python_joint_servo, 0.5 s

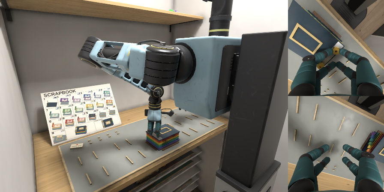R joints 40 63 -55 129 -114 94 126, 357 -224 142, 0 0 -100, -38 92 0, 32, tips 19 -24 131, 19 24 131, -19 24 131, -19 -24 131. L joints 101 24 -129 129 -105 57 -122, 285 75 94, 0 -1 -100, -67 75 0, 13, tips 19 15 130, 19 -15 131, -19 -7 128, -19 7 128. Torso joints 748. Base. Camera -256 521 501, 78 -55 -29, -58 -81 -1
right.servo_j([0.692, 1.102, -0.965, 2.259, -1.983, 1.636, 2.205])
right.gripper.move(0.032)
right.move_thumb(0.019, -0.024, 0.131)
right.move_index(0.019, 0.024, 0.131)
right.move_middle(-0.019, 0.024, 0.131)
right.move_ring(-0.019, -0.024, 0.131)
left.servo_j([1.760, 0.412, -2.254, 2.250, -1.833, 0.987, -2.128])
left.gripper.move(0.013)
left.move_thumb(0.019, 0.015, 0.130)
left.move_index(0.019, -0.015, 0.131)
left.move_middle(-0.019, -0.007, 0.128)
left.move_ring(-0.019, 0.007, 0.128)
torso.move(0.748)
base.move(0.000, 0.000, 0.000)

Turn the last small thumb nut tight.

right.servo_j([0.693, 1.100, -0.965, 2.258, -1.982, 1.637, 2.204])
left.servo_j([1.793, 0.337, -2.275, 2.208, -1.790, 0.946, -2.713])
left.gripper.move(0.000)
left.move_thumb(0.019, 0.010, 0.129)
left.move_index(0.019, -0.003, 0.127)
left.move_middle(-0.019, -0.005, 0.127)
left.move_ring(-0.019, 0.005, 0.128)
